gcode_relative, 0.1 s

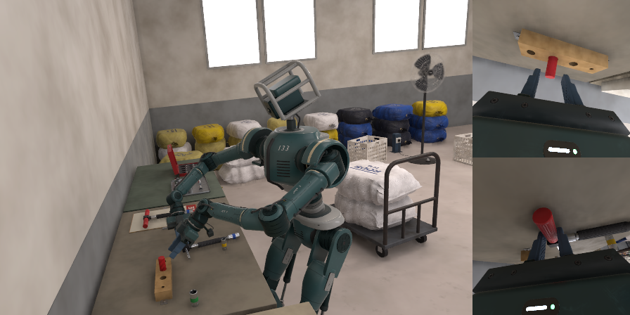R 467 -242 18, 13 59 -80, -98 21 -1, 23. L 578 -54 99, 68 -20 -71, 28 96 -1, 42. Base. Camera 920 1096 747, -48 -84 -25, -86 51 -9

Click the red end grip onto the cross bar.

T1 G91 G1 X0.0 Y0.0 Z0.0 A0.0 B0.0 C0.0 S0.3
T2 G91 G1 X2.7 Y-0.7 Z-1.6
